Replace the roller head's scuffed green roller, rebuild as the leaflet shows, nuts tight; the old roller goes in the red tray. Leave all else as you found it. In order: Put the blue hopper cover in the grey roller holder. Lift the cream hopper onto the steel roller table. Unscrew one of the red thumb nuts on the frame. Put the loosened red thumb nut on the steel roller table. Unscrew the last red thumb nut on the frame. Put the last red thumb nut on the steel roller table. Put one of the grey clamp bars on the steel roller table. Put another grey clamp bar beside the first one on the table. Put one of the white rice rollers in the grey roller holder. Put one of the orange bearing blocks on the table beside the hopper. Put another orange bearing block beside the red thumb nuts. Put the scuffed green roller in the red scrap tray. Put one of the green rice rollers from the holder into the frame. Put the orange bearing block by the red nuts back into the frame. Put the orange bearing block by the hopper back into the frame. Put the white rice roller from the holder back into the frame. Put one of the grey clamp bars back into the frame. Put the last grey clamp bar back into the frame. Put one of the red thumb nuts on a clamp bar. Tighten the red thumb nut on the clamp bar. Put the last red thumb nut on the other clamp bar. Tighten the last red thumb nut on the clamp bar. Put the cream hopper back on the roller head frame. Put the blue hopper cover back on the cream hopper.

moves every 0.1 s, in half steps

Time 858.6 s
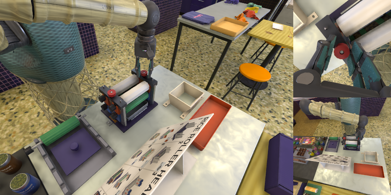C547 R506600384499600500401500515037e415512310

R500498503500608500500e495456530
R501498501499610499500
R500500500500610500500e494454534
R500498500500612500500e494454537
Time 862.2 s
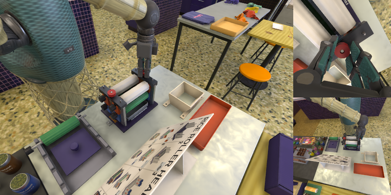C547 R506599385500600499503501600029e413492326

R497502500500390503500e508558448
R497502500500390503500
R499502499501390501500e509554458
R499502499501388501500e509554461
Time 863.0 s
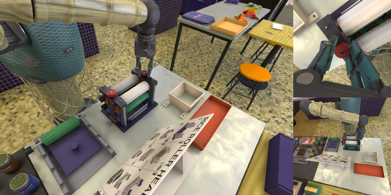C547 R506599385500600500400500505029e416514309

R499504499500396503500e509546478
R499504499499394501500
R499504499500394503500e509544480
R499504499500396503500
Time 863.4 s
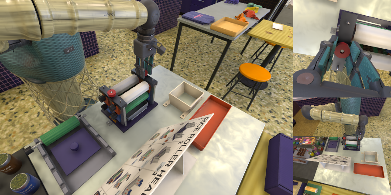C547 R506599385500600500433500426029e417523305

R499504499499394501500e509538486
R499504499499394501500
R499504499500394503500e509536489
R500504500499394501500
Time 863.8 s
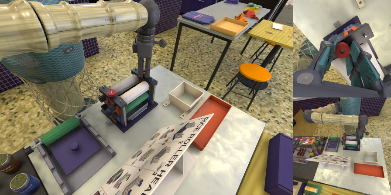C547 R506599385500600500506500400029e418530302

R500504500500394500500e507536490
R500504500500418500510
R500504500499460501508
hold
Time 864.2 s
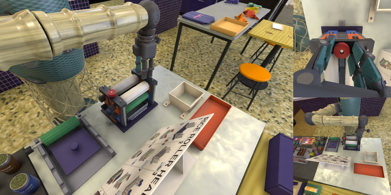C547 R506600384499600499551500414037e419535301

hold
hold
hold
R499500501500544500500e497492500
R499500501500588500500
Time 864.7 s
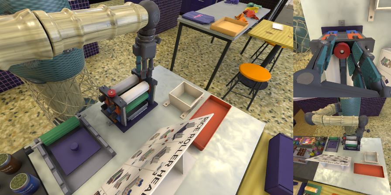C547 R506600384499600499539500408037e419534301

R500500500500606500500e494470508
R500498500500606500500
R500500500500608500500e494468511
R501498501499606499500
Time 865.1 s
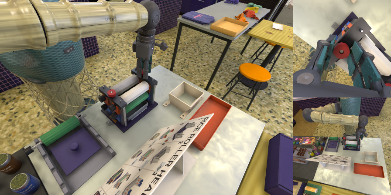C547 R506600384499600500462499407037e418527303

R501498501499606499500e494466514
R499498501500606500500
R499500501500606500500e494464517
R500500500500606500500
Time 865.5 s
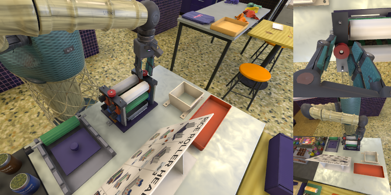C547 R506600384499600500412499453037e417519307

R500500500500606500500e495462521
R500498500499608501500e494460523
R500498500499608501500e495458527
R501498501499608499500e494456528
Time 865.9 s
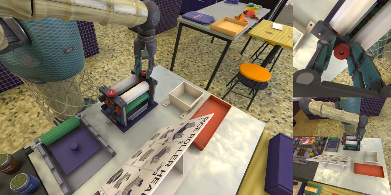C547 R506600384499600500409499540037e415510312

R500498503499610499500
R499500501500612500500e494450537
R500498500500612500500
R500498500500612500500e493450542
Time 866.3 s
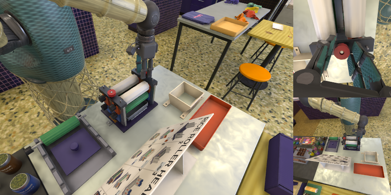C547 R506600384499600500468500595037e414499320

R501498501500612500500
R500500500500612500500e495448552
R500498500499610501500e496450556
R499498501499612501500e496448562
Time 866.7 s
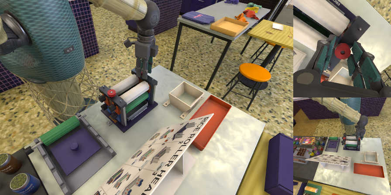C547 R506600384499600500549501587037e413488331

R501498501499610499500
R501498501499610499500e497448575
R499498501500612500500
R500500500500612500500e500456583
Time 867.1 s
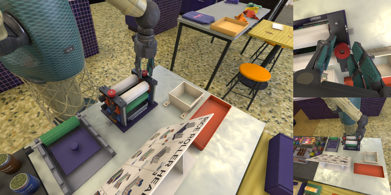C547 R506600384499600500597501523037e412477347

R500500500500612500500
R500498500500612500500e502462592
R500498500497590500500e503472575
R500498500497546500500
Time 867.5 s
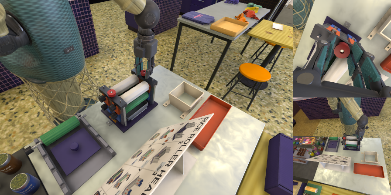C547 R506600384499600500585500447037e412469365

R500500500500512500500
hold
R500500500500498500463
hold
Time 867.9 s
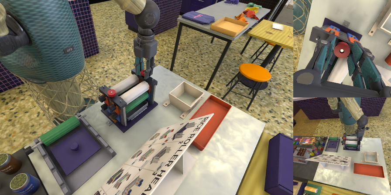C547 R506600384499600500582501443037e412468366

hold
hold
hold
hold
R500496500500484500500
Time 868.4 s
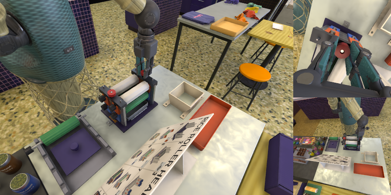C547 R506600385499600499582501443027e412468366

R500492500500462500500
R500492500500432500500e493518440
R500492500500406500500e495532416
R500492500503394500500e496540407
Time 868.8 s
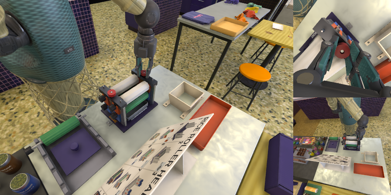C547 R506600385499600499599501487027e412473355

R500492500503392500500e498544408
R500492500501392501500e499548415
R500492500501392501500e500552419
R500492500501392501500e502554424
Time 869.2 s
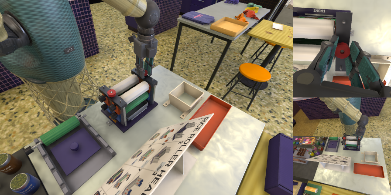C547 R506599385500600499578501563027e412483338

R499492501501392501500e503554431
R499492501501390501500e503554436
R497494500501390501500e504554444
R497494500501390501500
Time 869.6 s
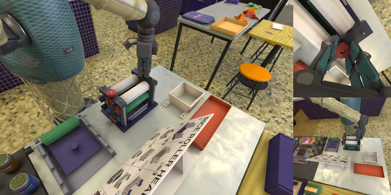C547 R506599385500600499517501598027e413494324

R497494500501392501500e507552452
R497494500501392501500
R499494499501392501500e506552461
R499494499501392501500
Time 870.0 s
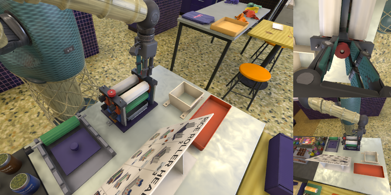C547 R506599385500600499433500574027e414505315

R499494499501390501500e508550468
R499494499501390501500e508550470
R499494499501392501500e508546473
R499494499501392501500e509544478
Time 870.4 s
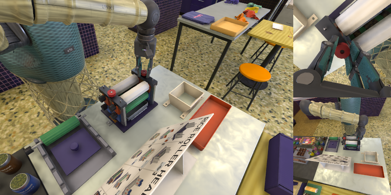C547 R506599385500600500400500502027e416515308

R499496499499390501500
R499496499500390500500e506540483
R499496499500392500500e507542482
R499496499499392501500
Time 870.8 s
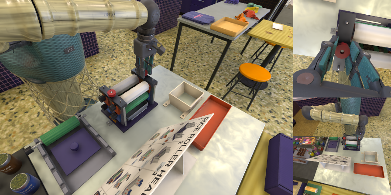C547 R506599385500600500430500428027e417524304

R499496499500396500500e506530489
R499496499500396500500e506534489
R500500500499396501500e510536490
R499502501500396503500
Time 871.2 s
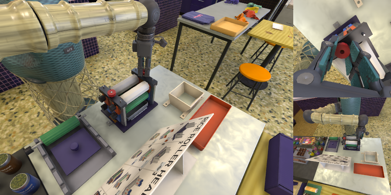C547 R506598384500600500491500400027e419531302

R497502500501398501500e506532492
R499502501500426500500
R499502501500468500500
hold
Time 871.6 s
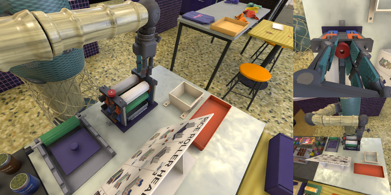C547 R506598384500600500550500413027e419536300

hold
hold
R499490501
R499480501
